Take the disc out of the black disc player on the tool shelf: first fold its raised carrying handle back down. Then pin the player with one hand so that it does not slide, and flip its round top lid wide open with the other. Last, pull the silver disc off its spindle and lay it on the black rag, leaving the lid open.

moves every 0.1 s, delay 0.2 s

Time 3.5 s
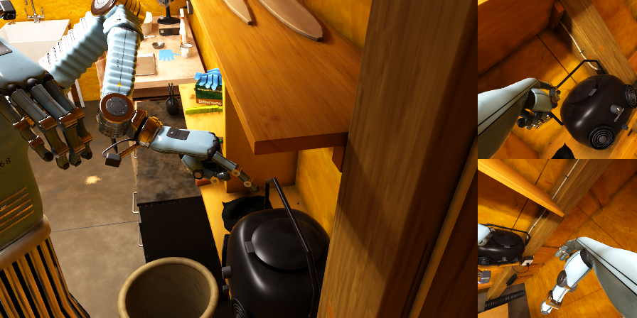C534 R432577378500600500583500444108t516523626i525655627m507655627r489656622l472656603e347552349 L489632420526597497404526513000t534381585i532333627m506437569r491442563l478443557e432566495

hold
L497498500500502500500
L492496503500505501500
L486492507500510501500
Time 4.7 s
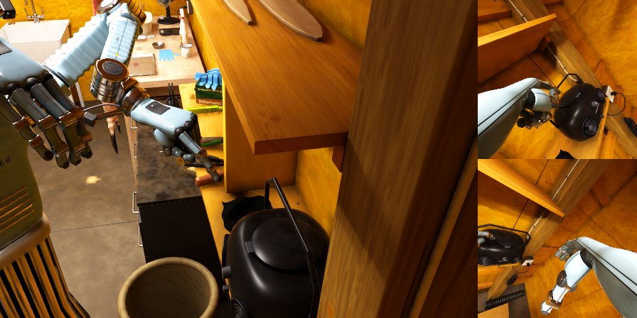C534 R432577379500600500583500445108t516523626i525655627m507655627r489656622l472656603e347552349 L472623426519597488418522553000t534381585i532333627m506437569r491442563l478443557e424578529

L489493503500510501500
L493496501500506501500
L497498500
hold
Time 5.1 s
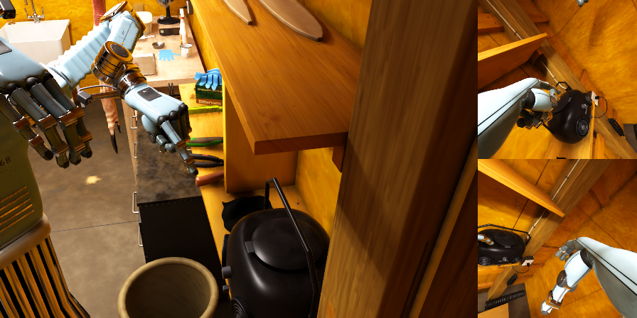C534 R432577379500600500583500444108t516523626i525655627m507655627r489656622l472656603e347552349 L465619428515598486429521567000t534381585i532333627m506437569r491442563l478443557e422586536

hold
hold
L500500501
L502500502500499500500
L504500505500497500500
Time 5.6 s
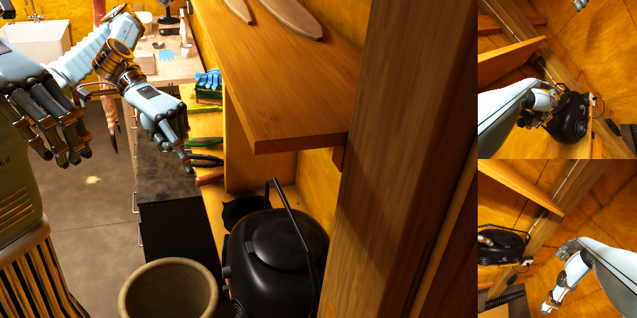C534 R432577379500600500583500444108t516523626i525655627m507655627r489656622l472656603e347552349 L465619428515598485429521567000t534381585i532333627m506437569r491442563l478443557e421586536

L507501508500496500500
L510501511500494500500
L513502514499492500500
L514503515498492501500
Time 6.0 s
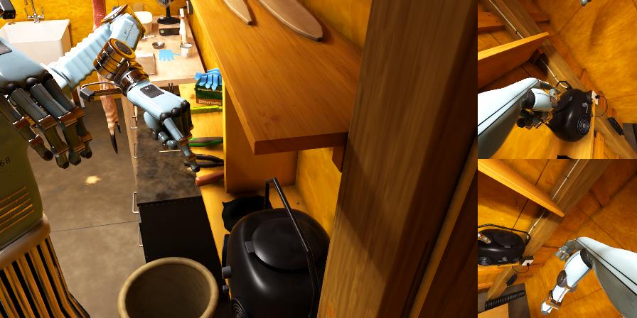C534 R432577379500600500583500444108t516523626i525655627m507655627r489656622l472656603e347552349 L468619431516598486425521563000t534381585i532333627m506437569r491442563l478443557e421587537

L515504516498491501500e502514505
L516506517498490501500e504517504
L516507515498490502500e505517503
L515510514498489503500e507517501
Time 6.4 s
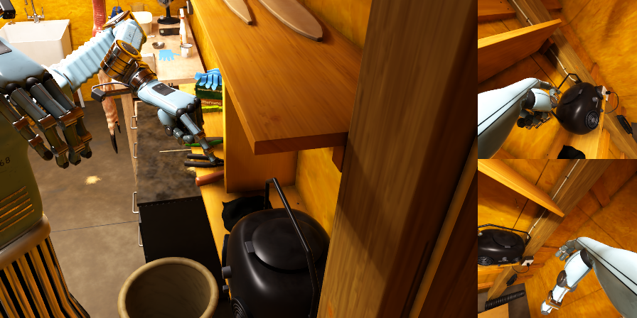C534 R432577379500600500583500444108t516523626i525655627m507655627r489656622l472656603e347552349 L475621438516598485417522552000t534381585i532333627m506437569r491442563l478443557e422593540

L514510511498489503500e510518499
L512512508497490503500e510518498
L511513504498491503500e513518494
L509513499498492503500e516517490
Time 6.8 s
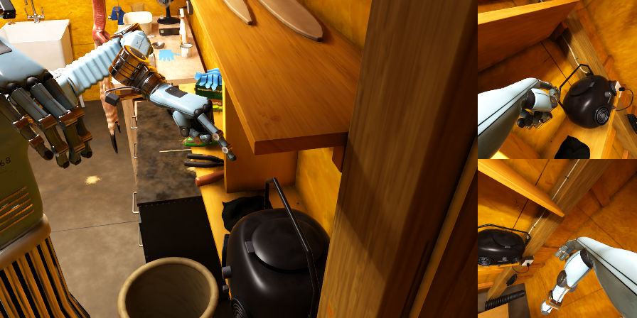C534 R432577379500600500583500444108t516523626i525655627m507655627r489656622l472656603e347553349 L481626443514598483409519537000t534381585i532333627m506437569r491442563l478443557e425602539

L507513493499493502500e519517487
L505513489500494502500e520513484
L503511485500495501500e521511480
L501508482501496500500e521507479
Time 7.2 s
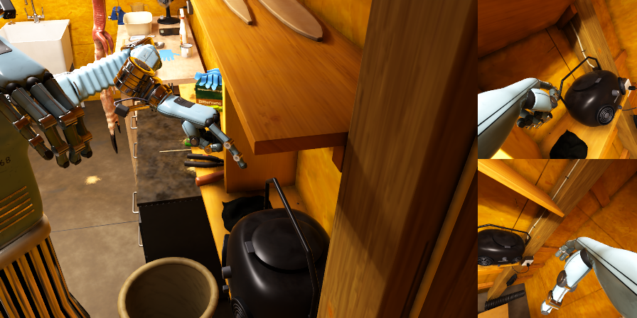C534 R432577379500600500583500444108t516523626i525655627m507655627r489656622l472656603e347552349 L484632441511598483405516527000t534381585i532333627m506437569r491442563l478443557e433609534

L499506480e520505476
L498504480502498499500e519501475
L496502480503498498500e518497476
L495500480503499497500e516495474
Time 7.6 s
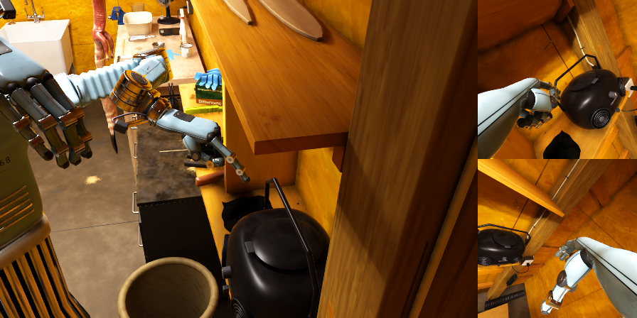C534 R432577379500600500583500444108t516523626i525655627m507655627r489656622l472656603e347552349 L485635433513598485404516522000t534381585i532333627m506437569r491442563l478443557e442611523

L496497482503499496500e513491477
L496496484503499496500e512492478
L496495486503499496500e510491480
L496495488502500496500e507491484
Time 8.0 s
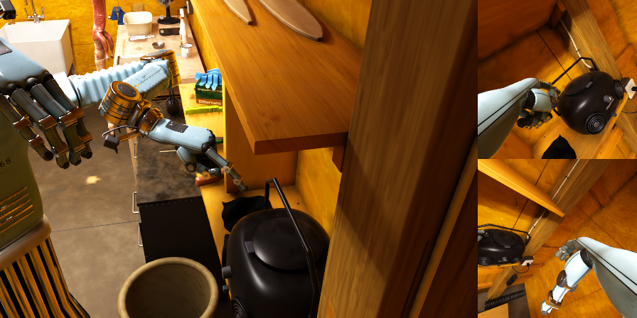C534 R432577379500600500583500444108t516523626i525655627m507655627r489656622l472656603e347552349 L483634425518598490404520521000t534381585i532333627m506437569r491442563l478443557e449608513

L496496491502500496500e505493488
L497495493502500496500e504493490
L498497496e502495492
L499498497501500499500e501495494
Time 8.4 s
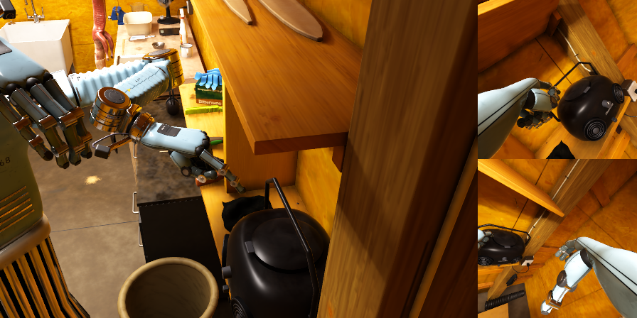C534 R432578379500600500583500444108t516523626i525655627m507655627r489656622l472656603e347553349 L482632421524597494406525522000t534381585i532333627m506437569r491442563l478443557e451604506

hold
hold
hold
L508500502499498500500
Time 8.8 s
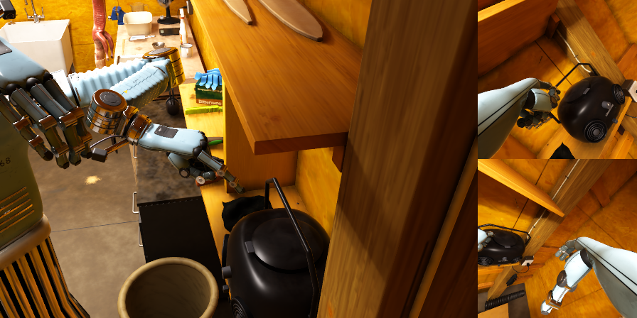C534 R432577379500600500583500444108t516523626i525655627m507655627r489656622l472656603e347553349 L482632420525597495406526522000t534381585i532333627m506437569r491442563l478443557e452603505

L517500502499496500500
L525501502500495500500
L529501502500495500500
L531500503500496501500
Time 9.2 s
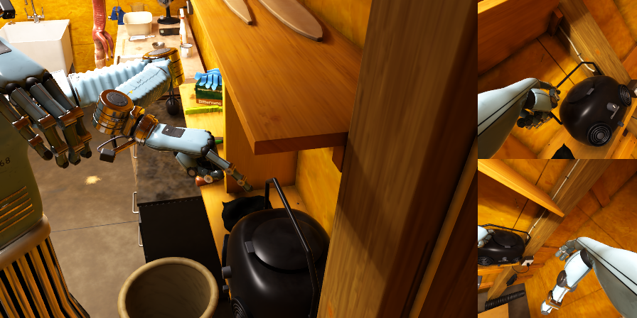C534 R432577379500600500583500444108t516523626i525655627m507655627r489656622l472656603e347553349 L489632421525597495405526517000t534381585i532333627m506437569r491442563l478443557e452604505

L531499504500498502500
L531499506500499503500
L532501507500500504500
L532504507500500505500
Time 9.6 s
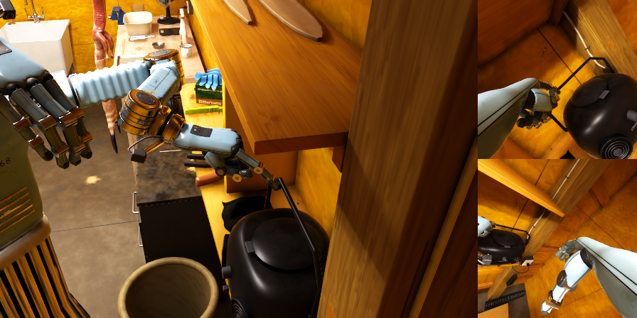C534 R432577379500600500583500444108t516523626i525655627m507655627r489656622l472656603e347553349 L503632423521598497403522513000t534381585i532333627m506437569r491442563l478443557e452605505

L530507507501500505500
L528511506501500504500
L526516505500500504500i500499499
L523519505500500505500e502504496
